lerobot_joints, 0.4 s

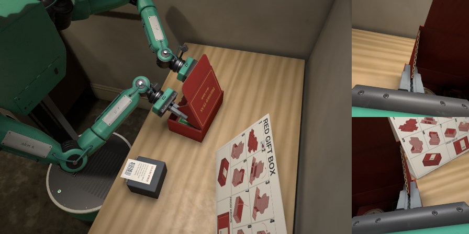R joints 35 -12 -64 82 -40 -84 72, 627 164 131, 93 -12 -35, -13 -99 -2, 2. L joints 55 70 -86 114 -18 -45 102, 640 375 132, 95 0 -33, 1 -100 3, 2. Torso joints 651. Base. Camera 891 -355 905, -31 52 -80, 91 41 -8
{"right_j1.pos": 34.8, "right_j2.pos": -12.0, "right_j3.pos": -64.3, "right_j4.pos": 81.7, "right_j5.pos": -39.8, "right_j6.pos": -84.0, "right_j7.pos": 71.6, "right_grip.pos": 2, "left_j1.pos": 54.7, "left_j2.pos": 69.7, "left_j3.pos": -85.7, "left_j4.pos": 114.2, "left_j5.pos": -17.5, "left_j6.pos": -45.5, "left_j7.pos": 102.3, "left_grip.pos": 2, "t1.pos": 650.9, "forward.pos": 0.0, "left.pos": 0.0, "turn_left.pos": 0.0}

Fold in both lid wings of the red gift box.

{"right_j1.pos": 33.7, "right_j2.pos": -9.8, "right_j3.pos": -70.9, "right_j4.pos": 78.7, "right_j5.pos": -51.4, "right_j6.pos": -80.8, "right_j7.pos": 81.3, "right_grip.pos": 0, "left_j1.pos": 45.5, "left_j2.pos": 67.9, "left_j3.pos": -83.6, "left_j4.pos": 110.7, "left_j5.pos": -42.5, "left_j6.pos": -49.2, "left_j7.pos": 118.9, "left_grip.pos": 0, "t1.pos": 650.6, "forward.pos": 0.0, "left.pos": 0.0, "turn_left.pos": 0.0}
